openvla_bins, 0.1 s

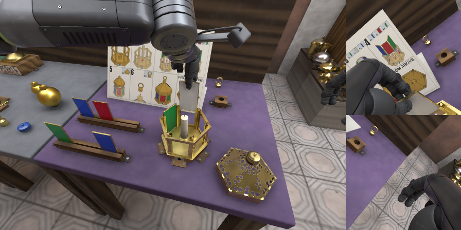R 361 -14 354, 3 72 70, 10 -70 71, 48, tips 15 15 125, 23 78 126, 6 79 126, -10 40 66, -21 39 60. L 45 -88 447, 5 66 75, -23 74 -63, 0, tips 15 -41 123, 24 -53 125, 6 -53 125, -10 -42 56, -22 -42 51. Base. Head 6 32. Camera 451, -3 -72 -70

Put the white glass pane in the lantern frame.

128 128 128 128 128 128 129 128 128 128 128 128 128 128 128 128 128 128 128 128 128 128 128 131 131 128 128 128 0 128 128 128 128 128 128 128 128 128 128 128 128 128 128 128 128 128 128 128 128
